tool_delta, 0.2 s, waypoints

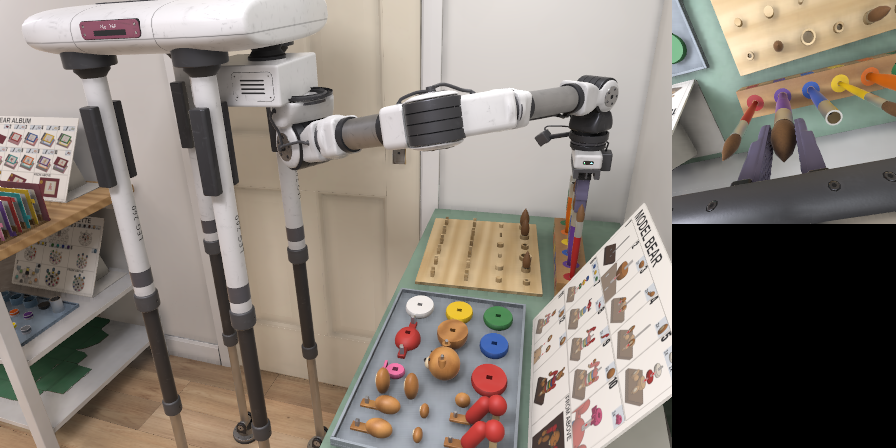R 477 429 989, 1 100 1, 35 -1 94, 25. Base. Camera 615, -3 41 91, 100 6 0

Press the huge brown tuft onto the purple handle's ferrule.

R500500506500500500475 B500500500
